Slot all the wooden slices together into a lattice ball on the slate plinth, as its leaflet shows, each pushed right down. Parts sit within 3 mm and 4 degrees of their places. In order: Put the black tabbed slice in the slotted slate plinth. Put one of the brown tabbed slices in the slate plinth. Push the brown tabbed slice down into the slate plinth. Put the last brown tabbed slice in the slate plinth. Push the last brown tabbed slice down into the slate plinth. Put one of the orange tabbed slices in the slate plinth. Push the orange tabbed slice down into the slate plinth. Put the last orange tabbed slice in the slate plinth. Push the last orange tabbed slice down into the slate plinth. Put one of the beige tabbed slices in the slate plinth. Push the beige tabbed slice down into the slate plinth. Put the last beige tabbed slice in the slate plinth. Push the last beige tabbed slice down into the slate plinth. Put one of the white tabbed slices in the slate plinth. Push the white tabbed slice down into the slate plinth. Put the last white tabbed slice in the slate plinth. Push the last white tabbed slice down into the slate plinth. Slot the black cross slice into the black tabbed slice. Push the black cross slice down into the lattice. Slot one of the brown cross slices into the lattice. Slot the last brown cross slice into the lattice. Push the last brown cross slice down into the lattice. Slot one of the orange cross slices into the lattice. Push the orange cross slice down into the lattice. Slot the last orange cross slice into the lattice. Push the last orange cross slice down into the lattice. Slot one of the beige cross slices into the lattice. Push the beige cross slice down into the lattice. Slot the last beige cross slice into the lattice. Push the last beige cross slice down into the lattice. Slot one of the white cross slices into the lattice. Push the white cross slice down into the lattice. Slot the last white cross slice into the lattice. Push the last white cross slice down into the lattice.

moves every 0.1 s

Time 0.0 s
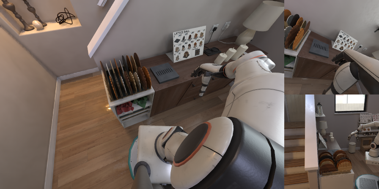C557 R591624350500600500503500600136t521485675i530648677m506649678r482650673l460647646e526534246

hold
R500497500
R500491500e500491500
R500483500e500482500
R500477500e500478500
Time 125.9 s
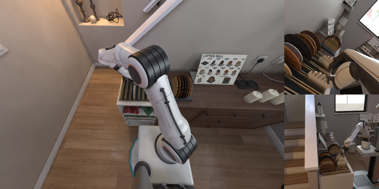C557 R484657382504600500600496498013t521549676i534583678m509583678r486558594l470555585e507551306

R502513499
R502517500
R501516500
R501515499
R502514499
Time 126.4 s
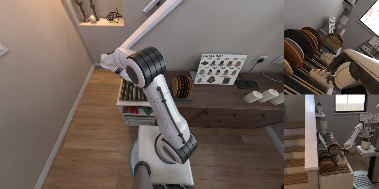C557 R484666382505600500600495497013t521549676i534583678m509583678r486558594l470555585e505554308

R502508499
R501502499
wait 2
Rt500502500i500498500m500497500
Rt500504500i500496500m500495500
Rt500504500i500495500m500495500
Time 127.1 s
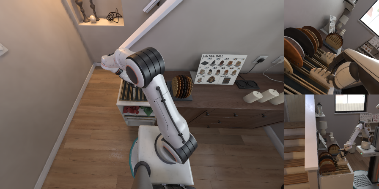C557 R484668382504600500600496498009t521551676i534582678m509581678r486558594l470555585e505554309

Rt500504500i500495500m500495500
Rt500504500i500495500m500495500
Rt500501500i500495500m500499500
Rt500503499i500499499m500498499
Rt501509497i499498498m499497497r500500497l500501497
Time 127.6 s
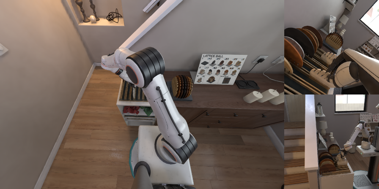C557 R484668382504600500600496498002t521553677i534576678m509577678r486558594l470555585e505554309

Rt501514495i498496498m499494497r500500496l501500496
Ri498494498r500500496l501501496
R501497499m500493497r500500496l501501496
R501489499r500500496
R501480499r500501496l500501497
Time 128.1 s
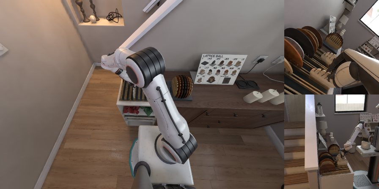C557 R484666382505600500600495498000t521555676i533576678m509576678r486558587l470557579e505554308

R501472499r500501496l500501497
R501466499
R503458499r500501496l500501497
R507452499
R519454500r499501497l500501497
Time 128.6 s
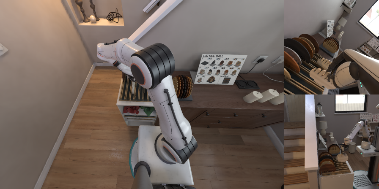C557 R485646382504600500600496498000t521555676i533577678m509576678r486559582l469558574e510548303

R533460502
R543467502499500501500r499502498l500501499
R547472501
R549474502500500500500
R549475502
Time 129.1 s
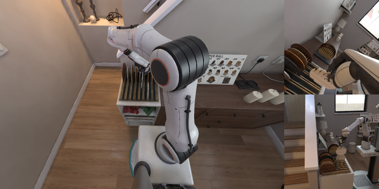C557 R507628384502600500600498498000t521555676i533577678m509576678r485561580l469560572e524539294

R549478502500501500500
R551482502
R554486503
R554490502500500499500
R555494502
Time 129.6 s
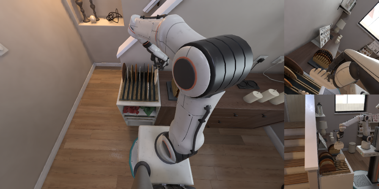C557 R531620385501600500600499498000t521555676i533577678m509576678r485561580l469560572e534535287

R555498502501500500500
R554500502
R555499502
R555499502
R555500502500500500500
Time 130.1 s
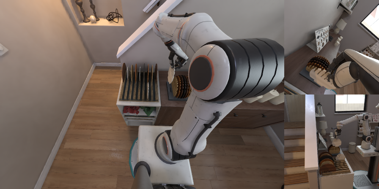C557 R563619387499600500600501498000t521555676i533577678m509576677r485561580l469560572e541533283

R554500503
R554499503
R554499502501501499500
R555500502
R555500502501500500500
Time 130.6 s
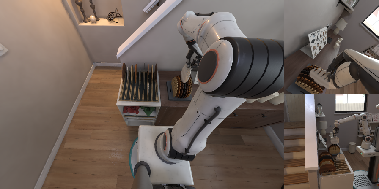C557 R592619389497600499600503497000t521555676i533577678m509576677r485561580l469560572e546534286

R554500502
R554499502
R550500502501500499500
R532500501
R511500500
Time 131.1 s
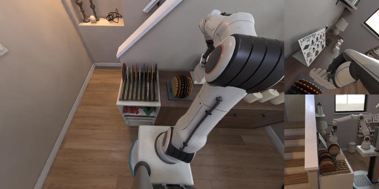C557 R617619391496600499600504498000t521555676i533577678m509576677r485561580l469560572e552536291

hold
hold
hold
hold
R499500500
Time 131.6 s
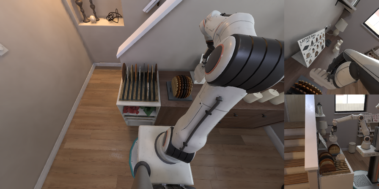C557 R618619391497600500600503498000t521555676i533577678m509576677r485561580l469560572e553536291

hold
hold
hold
R501516499501499499500
R502534499501498498500
R501544498501498498500
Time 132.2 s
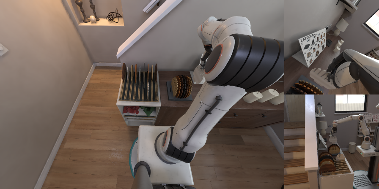C557 R618627391498600500600502499000t521555676i533577678m509576677r485561580l469560572e553537292

R500541499
R499541499
R499541499
R499539499
R499537498
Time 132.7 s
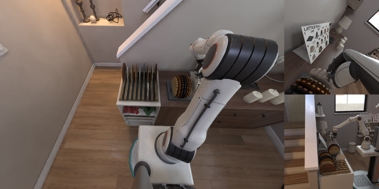C557 R618650391499600501600501501000t521555676i533577678m509576677r485561580l469560572e555540298

R499527499
R499519498
R500513499
R500510498
R500506499
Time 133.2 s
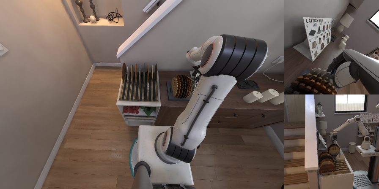C557 R618661391499600501600501501000t521555676i533577678m509576677r485561580l469560572e557542303

hold
hold
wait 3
R500498498
hold
hold
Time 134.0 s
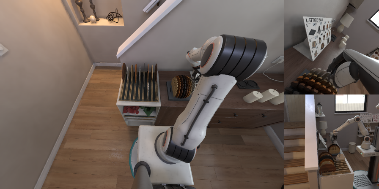C557 R618662391499600501600501500000t521555676i533577678m509576677r485561580l469560572e557542303

hold
R500501499500499500500
R500502498
R500503498
R500503499
R500504499
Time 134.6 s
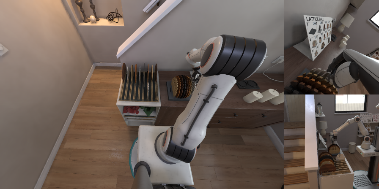C557 R618663391499600501600501501000t521555676i533577678m509576677r485561580l469560572e557542303

R500503499
R500501499
hold
hold
R499500499
R499500500500500499500
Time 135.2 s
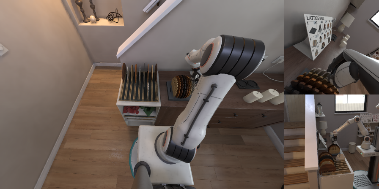C557 R618665391499600501600501501000t521555676i533577678m509576677r485561580l469560572e557543304

R499501500
hold
R499500499
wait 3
Rt500506498i500497499m499497499
Rt499500500i500499500m500499500
Rt500499500i500501500m500501500
Rt500499500i500502500m500502500
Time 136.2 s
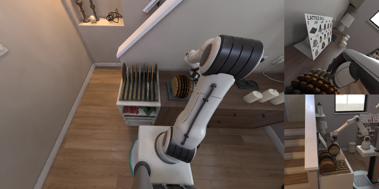C557 R618665391500600501600500501002t521553676i533577678m509576678r485561580l469560572e557543305

Rt500499500i500503500m500503500
hold
Rt500499500
Rt500498500
R500496499
R500491499t501498500
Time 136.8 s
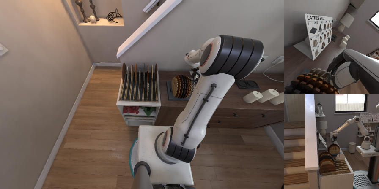C557 R618665391500600501600500501006t521552676i533580678m509579678r485561580l469560572e557543304

R500487499r501500500l499500500
R500486499499501499500t500501500i500501500m500502500r501499502l500499502
R501491499499502498500r501496505l500498505
R502499499499502497500r500497509l501497507
R502505498499503497500r499500506l501499504
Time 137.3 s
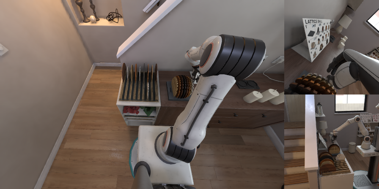C557 R619660391503600500600497499008t521552676i533581678m509581678r487557585l468557577e556542304

R501506499r499500504l502497505
R500505499t500499501r500500503l502498504
R500504499r500498504
R500504498r500500503l500500502
Rr500500503l500501502
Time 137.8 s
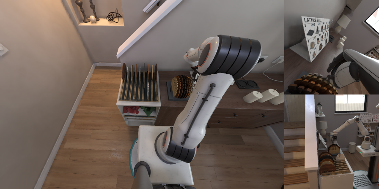C557 R619662391504600500600496497006t521554676i533581678m509581678r486557592l470555583e557543305

Rt501496501
hold
Rt501495501
R499494498t501493501i500502500m500502500
R499476498t501492501
R497461499500497500500t500497500i500502500
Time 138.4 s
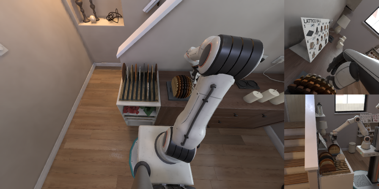C557 R619658391504600500600496497014t522548677i533583678m509583678r486557594l470556584e556542303

R493458499499493501500t499501500
R489469499498489502500t499503500
R485483499498485503500
R483494498497483503500
R482497498497482504500
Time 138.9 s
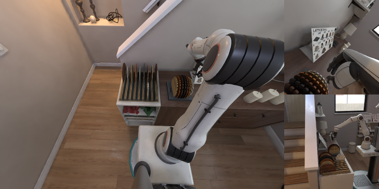C557 R612645390501600496598499520013t521549677i533583678m509583678r486557594l470556584e552537292

R482499498497482504500
R483500498497483504500
R482499498497482504500
R482499498498483504500
R482499498498483504500
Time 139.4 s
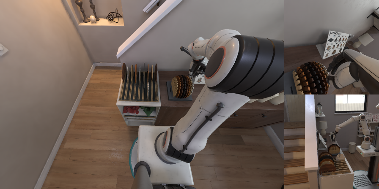C557 R602645390497599490586507551013t521549677i533583678m509583678r486557594l470556584e550534286

R482500498497482505500
R482499499497482505500
R482499499498482504500
R481500498498482504500
R481500498498482504500
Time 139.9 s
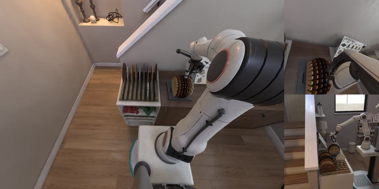C557 R592645389496598482562516577013t521549677i533583678m509583678r486557594l470556584e549533282

R481500498498483504500
R481500498498483505500
R481500498498482505500
R480500498499482504500
R480500498499483504500
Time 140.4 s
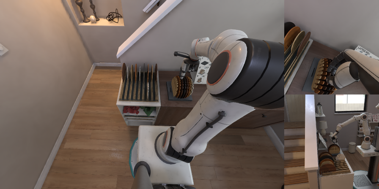C557 R582645388498597477532522592013t521549677i533583678m509583678r486557594l470556584e548533281

R479501498499482504500
R479501498500482504500
R479501498500482505500
R479501498500482505500
R480502498500483504500
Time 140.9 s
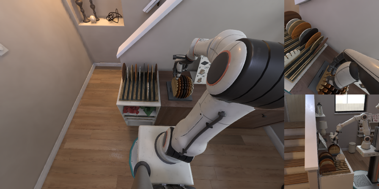C557 R570646387501597476497525597013t521549677i533583678m509583678r486557594l470556584e548533281

R479502497501483504500
R479502497501482504500
R479502497501482504500
R479502497501483504500
R478503496502482504500
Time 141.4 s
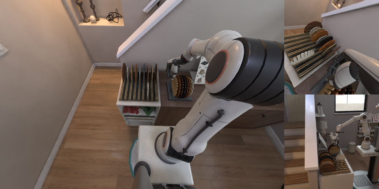C557 R559647386504597478463522590013t521549677i533583678m509583678r486557594l470556584e548533282

R478503496502482504500
R478503496502483505500
R479503497503483505500
R478503496503483504500
R478503496503483504500
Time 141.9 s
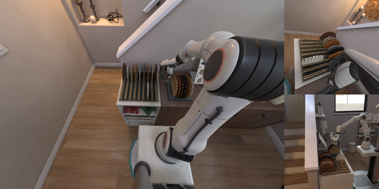C557 R547649384505599485434515573013t521549677i533583678m509583678r486557594l470556584e548534284

R478503496503482505500
R479503496503482505500
R479503497503483504500
R479504497503483504500
R478504496502483504500
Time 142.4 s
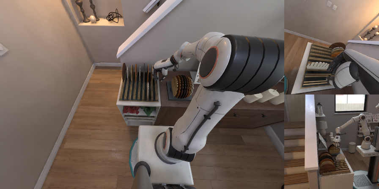C557 R535651383503600492412506547013t521549677i533583678m509583678r486557594l470556584e548535289

R478504496503482504500
R477505496503482504500
R476506496503483504500
R474509496503483504500
R473510496503483504500
